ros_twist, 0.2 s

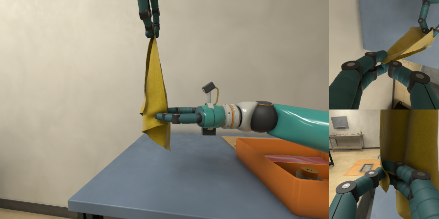R 503 64 205, -3 100 -1, 100 3 1, 0, tips 0 -5 145, 12 4 146, -12 5 146. L 536 96 435, 59 -4 -81, -81 4 -59, 0, tips 0 4 145, 12 -3 148, -12 -1 146. Base. Head 8 4. Camera 199 13 245, 99 14 -7, 14 -99 0

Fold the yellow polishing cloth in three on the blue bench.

right_twist: {linear: {x: 0.004, y: -0.024, z: 0.013}, angular: {x: -0.17, y: -0.07, z: -0.04}}
right_gripper: {position: 0.000}
right_thumb: {thumb_x: 0.000, thumb_y: 0.000, thumb_z: 0.000}
right_index: {index_x: 0.000, index_y: 0.000, index_z: 0.000}
right_middle: {middle_x: 0.000, middle_y: 0.000, middle_z: 0.000}
left_twist: {linear: {x: 0.002, y: 0.004, z: -0.009}, angular: {x: 0.00, y: 0.04, z: 0.00}}
left_gripper: {position: 0.000}
left_thumb: {thumb_x: 0.000, thumb_y: 0.000, thumb_z: 0.000}
left_index: {index_x: 0.000, index_y: 0.000, index_z: 0.000}
left_middle: {middle_x: 0.000, middle_y: 0.000, middle_z: 0.000}
cmd_vel: {linear: {x: 0.000, y: 0.000}, angular: {z: 0.00}}
head: {pan: 0.00, tilt: 0.00}
